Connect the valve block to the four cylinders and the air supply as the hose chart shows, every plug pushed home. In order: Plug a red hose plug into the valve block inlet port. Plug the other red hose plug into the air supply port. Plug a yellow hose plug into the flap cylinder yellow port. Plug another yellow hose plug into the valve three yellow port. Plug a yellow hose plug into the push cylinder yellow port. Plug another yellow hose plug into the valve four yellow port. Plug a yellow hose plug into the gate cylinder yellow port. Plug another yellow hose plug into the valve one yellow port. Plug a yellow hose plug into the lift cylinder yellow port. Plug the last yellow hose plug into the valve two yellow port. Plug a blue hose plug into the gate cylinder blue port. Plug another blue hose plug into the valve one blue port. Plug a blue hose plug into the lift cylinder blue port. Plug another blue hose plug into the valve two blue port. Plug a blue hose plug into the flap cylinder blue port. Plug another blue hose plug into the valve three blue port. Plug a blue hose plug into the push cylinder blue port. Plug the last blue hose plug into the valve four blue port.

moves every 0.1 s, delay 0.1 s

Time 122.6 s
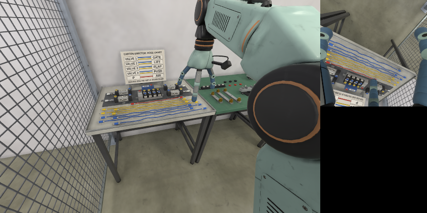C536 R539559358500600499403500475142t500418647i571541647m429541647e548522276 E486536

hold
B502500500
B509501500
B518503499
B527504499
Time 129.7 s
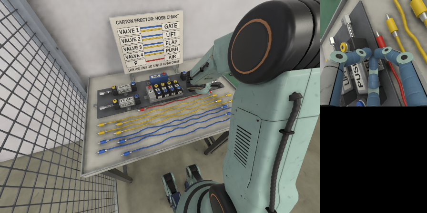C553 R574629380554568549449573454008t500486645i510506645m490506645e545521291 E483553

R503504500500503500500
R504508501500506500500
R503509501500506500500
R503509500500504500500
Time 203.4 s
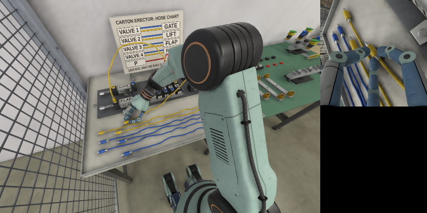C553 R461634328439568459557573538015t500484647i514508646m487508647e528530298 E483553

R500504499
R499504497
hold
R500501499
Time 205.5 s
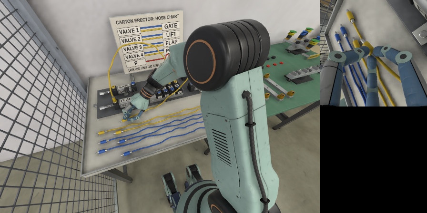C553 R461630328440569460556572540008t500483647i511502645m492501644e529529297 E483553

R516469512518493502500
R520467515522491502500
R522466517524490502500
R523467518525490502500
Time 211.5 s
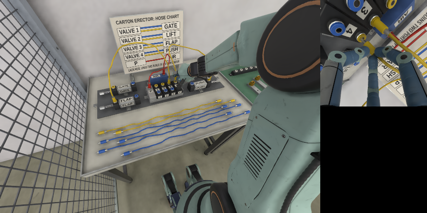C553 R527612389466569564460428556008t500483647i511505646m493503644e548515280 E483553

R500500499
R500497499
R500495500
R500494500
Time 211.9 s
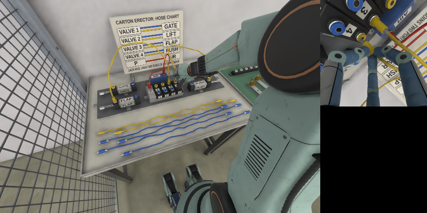C553 R527611389466569564460428556007t500483647i511503646m493502644e548515280 E483553

hold
hold
hold
hold
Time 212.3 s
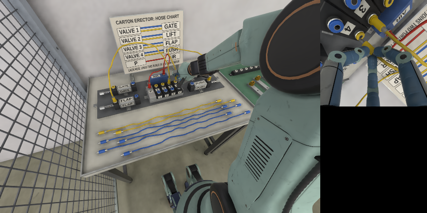C553 R527610389466569564460428556007t500483647i511503646m493501644e548514279 E483553

hold
R500499501
hold
R500500501
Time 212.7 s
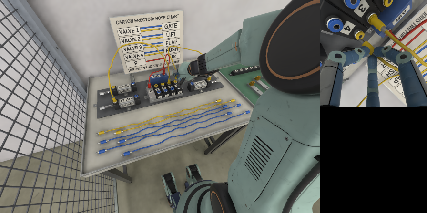C553 R527609389466569564460428556007t500483647i511503646m493501644e548514279 E483553

hold
hold
hold
hold
R500501499503500502500
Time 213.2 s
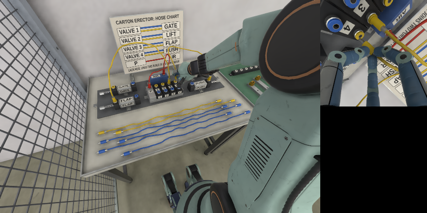C553 R527610389466569564460428556007t500483647i511503646m493501644e548514279 E483553

R500503498505501504500
R501503498506501505500
R502503499505501505500
R502504500504501503500
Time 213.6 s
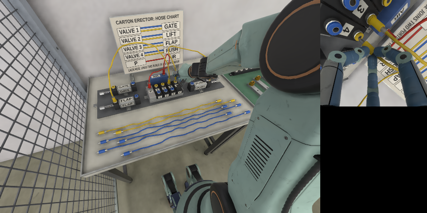C553 R527610389464563568464423552007t500483647i511503646m493501644e548514279 E483553

R500505500
R499505500
R500505499
R500507499
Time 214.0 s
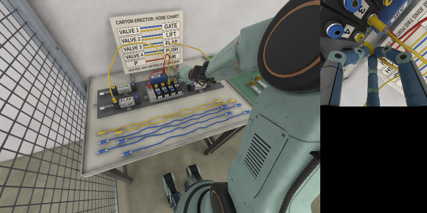C553 R527612389463560571466420550007t500483647i511503646m493502644e548515281 E483553

R501508499
R501509499
R501510499
R500500501500500500500
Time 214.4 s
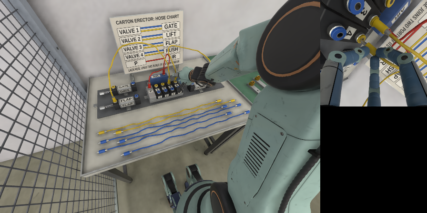C553 R528613389462559571466419549011t500483647i510508647m493507645e548515282 E483553

R500499501499500500500
Rm513493492
R500502500i489497495m513496492
hold
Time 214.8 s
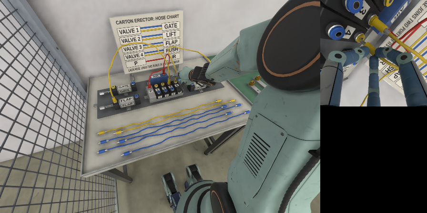C553 R527612389462559571467419549009t500483647i510506646m493505645e549515281 E483553

hold
Rt500499500
hold
R500501500499500499500
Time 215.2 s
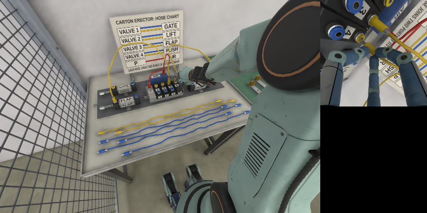C553 R527612389462559571467419549009t500483647i510506646m493505645e548515281 E483553

R500496500
R500494500
hold
hold
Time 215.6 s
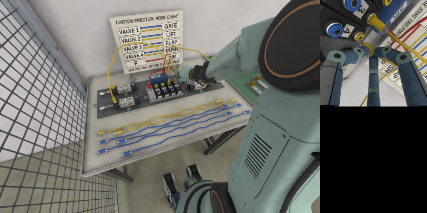C553 R527611389463560571466420550008t500482647i510504646m493504644e548515280 E483553

hold
R500499500
hold
hold
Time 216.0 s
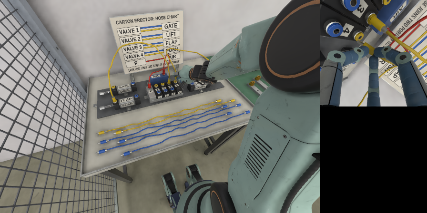C553 R527610389463560571466420550008t500482647i509504646m493504644e548514280 E483553

hold
hold
hold
hold
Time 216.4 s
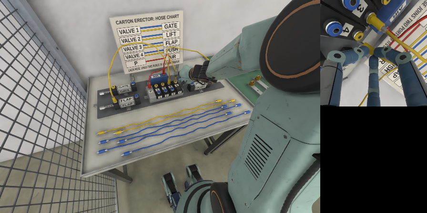C553 R527610389463560571466420550008t500482647i509504646m493504644e548514280 E483553

R499501500501501502500
R500501499503502505500
R500501499504502507500
R501500499505502507500
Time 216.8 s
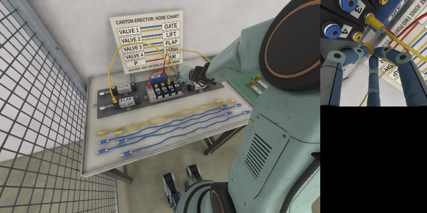C553 R527610389461556573471417548008t500482647i509504646m493504644e549515280 E483553

R500500499505502507500
R500501498505503508500
R501501499505503507500
R501501499504502506500
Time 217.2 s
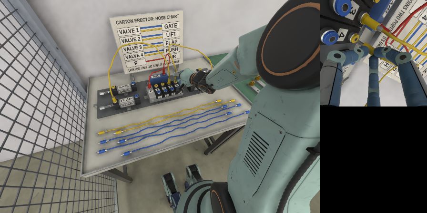C553 R527610388458546578482411543008t500482647i509504646m493504644e549515282 E483553

R500503500503501504500
R500505500
R500506499
R500506499
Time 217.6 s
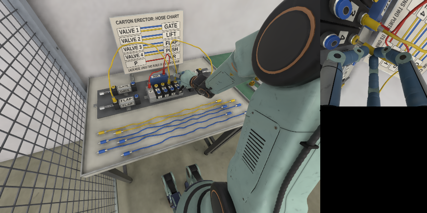C553 R528612388458542580487409540008t500482647i509504646m493504644e549517284 E483553

R500506499
R501506499
R501506499
R500507499
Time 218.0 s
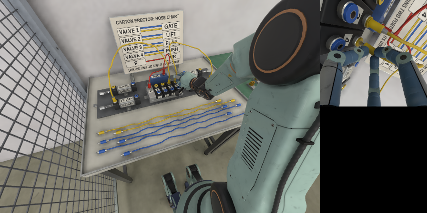C553 R528614388458541581487409540009t500482647i510505646m494506645e549517286 E483553

R500506500
R500505500
hold
hold
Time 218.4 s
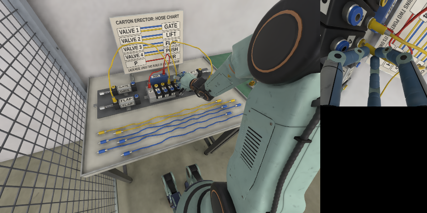C553 R528615388458541581487409540009t500483646i510505646m494507645e549518287 E483553

hold
R501506500
R501510499
R502513499t500498500
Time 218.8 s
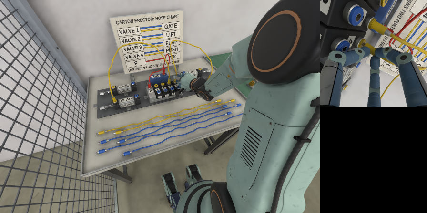C553 R528615388457541581487409540008t500485646i510506647m494507645e549518287 E483553

R502516499
R501519498
R500520498t500487505
R500519499t500477507
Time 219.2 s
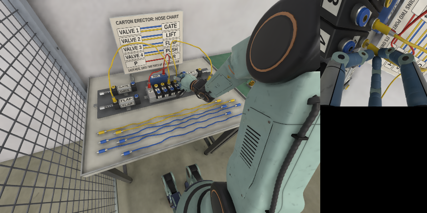C553 R529617387457541581487409540008t500493642i511512648m494511645e549519289 E483553

R498518500t500471509
Rt500469510
Rt500468510
Rt500469508
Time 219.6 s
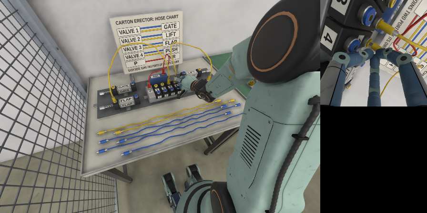C553 R530618387458543580485410541000t500490646i508507646m498503642e549519289 E483553

Rt500472506
Rt500475505
R498501502500500500500t500478504
R498501502t500479503
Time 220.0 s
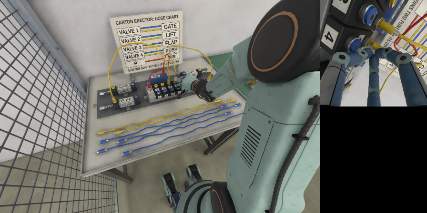C553 R530618387458544579484410542001t500488646i508506646m498502641e549519288 E483553

Rt500481501
Rt500489500
Rt500496500
Rt500503501
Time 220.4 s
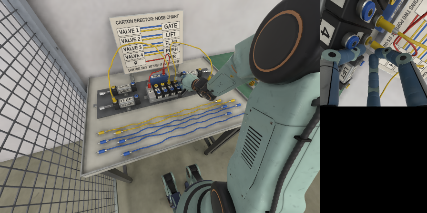C553 R530617387458544579484410541008t500476646i508506646m498501641e550518287 E483553

Rt500509501
R493503500t500512501
R489501502t500513500
R489496502
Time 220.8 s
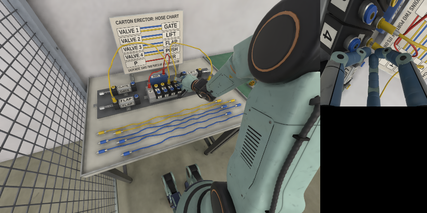C553 R529617387458544579484410541000t500489646i508506646m498501641e550518288 E483553

R492491503t500497500
R496490503t500492498
Rt500493499
hold
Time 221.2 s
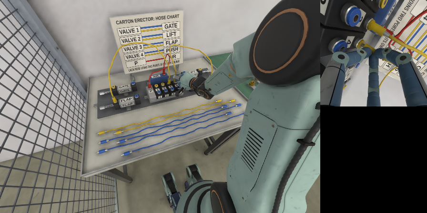C553 R527614388458544579485410541002t500485646i508506646m498501641e549517286 E483553

R500500500
hold
hold
R502504500
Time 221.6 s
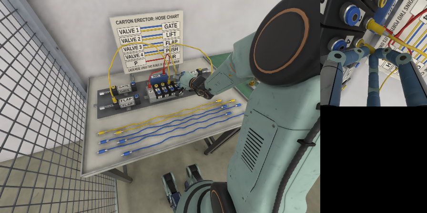C553 R527614388458544580485410541003t500483647i508506646m498501641e549517285 E483553

R504507501
R502502502
R500496502
R499495502t500499500
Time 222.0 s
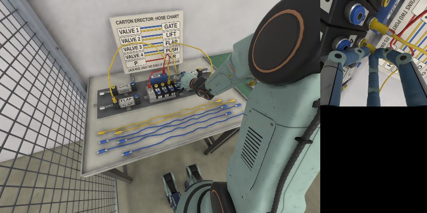C553 R528615388458544579485410541003t500483647i508506646m498501641e549518286 E483553

hold
hold
hold
Rt500502500i505502501m490506505
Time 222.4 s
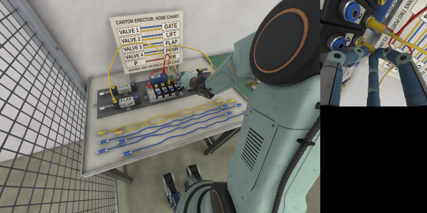C553 R528614388458544580485410541004t500483647i508506646m498501641e549517286 E483553

R500500500499500500500m488507506
R500500501497500498500
R499500501495499496500
R498499500494499496500
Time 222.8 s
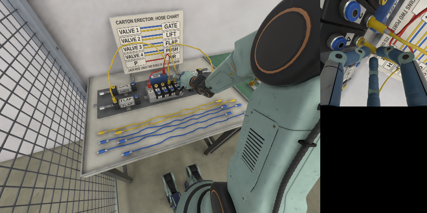C553 R528614388458547578483412544014t500484647i513507647m488507646e549517285 E483553

R499498501493499495500
R499498501493499495500
R500498501493500495500
R499499501493500495500
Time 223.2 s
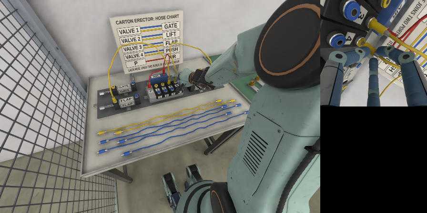C553 R527614388461557572476418552015t500484647i513508647m487508647e549516282 E483553

R499498501493499495500
R499498501493499495500
R499499501493500495500
R499499501493500495500
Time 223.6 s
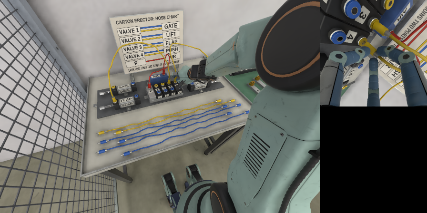C553 R527613389465567565470426560015t500484647i513508647m487508647e548515281 E483553

R499499501494499496500
R500499501496500497500
hold
R500500500500500500500
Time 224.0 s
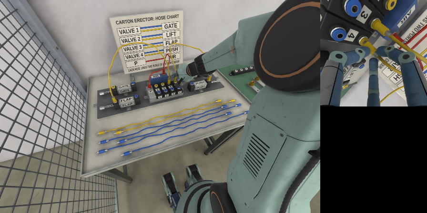C553 R527613389469573560466432565015t500484647i513508647m487508647e548515281 E483553

hold
hold
hold
Rt500498500i486492493m514492493
hold
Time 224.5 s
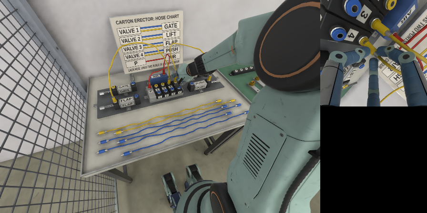C553 R527613389468573560466432565015t500484647i513508647m487508647e548515281 E483553

Ri487493493m512493494
Ri483493489m516493490
hold
hold
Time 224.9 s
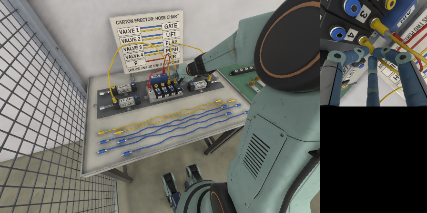C553 R527613389468573561466432565007t500483647i508502645m492502645e548515281 E483553

hold
hold
hold
hold
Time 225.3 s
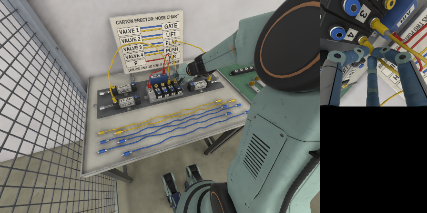C553 R527613389468573561466432565007t500483647i508501644m492501644e548515281 E483553

Rt500502500i499504500m500504500
Ri507508503m493508503
Ri508509503m493509503
Ri507507503
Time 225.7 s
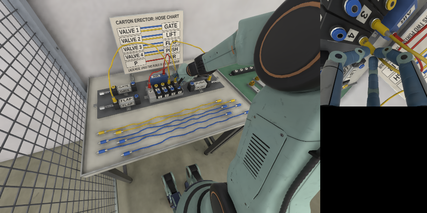C553 R527613389468573560466432565011t500484647i511506646m489506646e548515281 E483553

Ri502501500m499501500
Ri499498500m501498500
Ri498498499
hold
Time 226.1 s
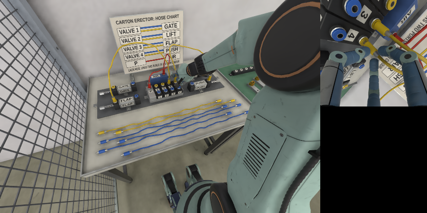C553 R527613389468573560466432565017t500484647i515509647m486509647e548515281 E483553

hold
hold
hold
Rt500499500i501500500m499500500
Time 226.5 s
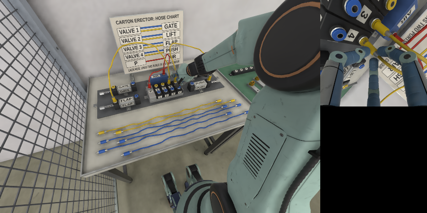C553 R527613389468573560466432565015t500484647i514508647m487508647e548515281 E483553

Rt500498500i502501500m498501500
hold
hold
Rt500499500
R499501501
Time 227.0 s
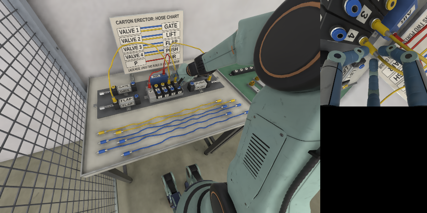C553 R527613389468573560466432565019t500482647i515509647m485509647e548515281 E483553

R498503502
R498503502
hold
hold
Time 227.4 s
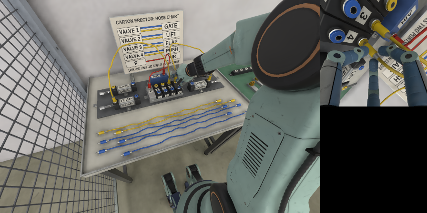C553 R526614390468573560466432565020t500482647i516509647m485509647e547516282 E483553

hold
R500499501
R500498501
hold
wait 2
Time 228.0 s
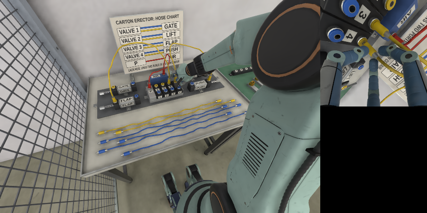C553 R526614390468573560466432565020t500482647i516509647m485509647e547516282 E483553

Rt500501500i486492495m515491494
hold
Ri487492494m513493494
Ri484493492m517492490
Ri484494491m517493489
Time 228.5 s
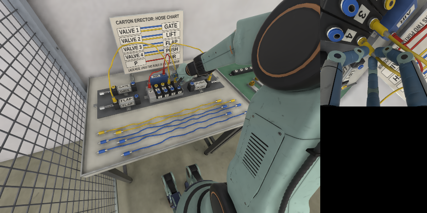C553 R526613390468573561466432565010t500482647i510504645m490503645e547516282 E483553

hold
Rt500502499i485496492m517495490
Rm517496490
Rt500503498
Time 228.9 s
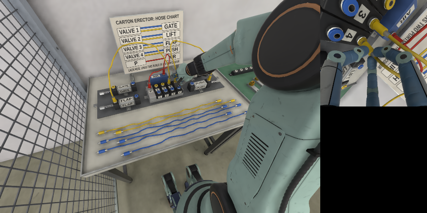C553 R526613390468573561466432565009t500482647i510502645m491502645e547515282 E483553

hold
hold
hold
hold
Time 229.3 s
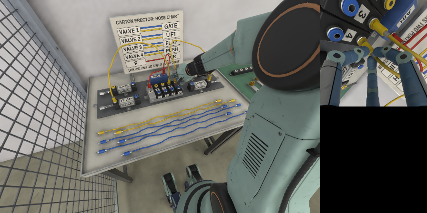C553 R526613390468573561466432565008t500483646i510502645m491502645e547516282 E483553

hold
hold
R501505499
R502509498
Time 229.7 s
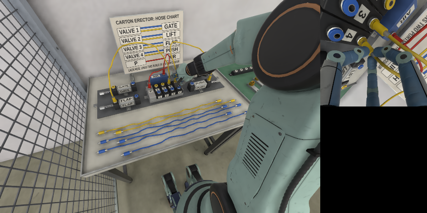C553 R526613390468573561466432565008t500483646i510502645m491502645e547516282 E483553

R502511497
R501513497t500498502
R501515498i484492491m517492489
R501517498t500499501i484492492m516492490
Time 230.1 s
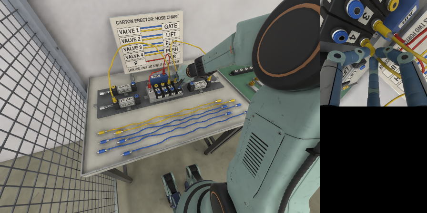C553 R527615389468572561466431564010t500484646i510506645m491506645e548516282 E483553

R501519498
R501520498i487491493
Rm514490492
R500515499
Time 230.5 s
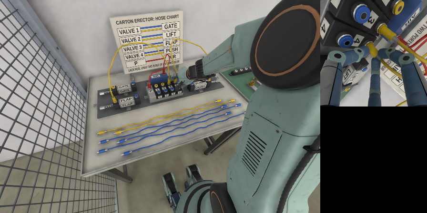C553 R527617388468572562467430563015t500483647i511512647m491511645e548516283 E483553

hold
hold
hold
R499512501
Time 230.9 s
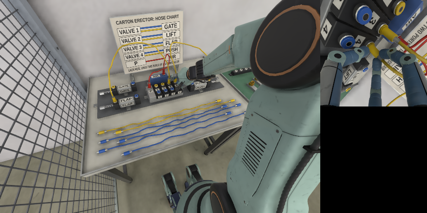C553 R528618388468571562467430563017t500483647i511514647m491513646e548516284 E483553

R498506502
R498499504
R497493504
R498489503i487492493m513493493
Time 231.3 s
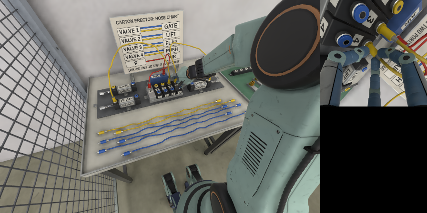C553 R527616389468572561466431564013t500483647i511509646m491508645e548516283 E483553

R499491501i488497494m513497494
Ri489499495m511499495
Ri490498495m510498495
Ri490497495m509497495
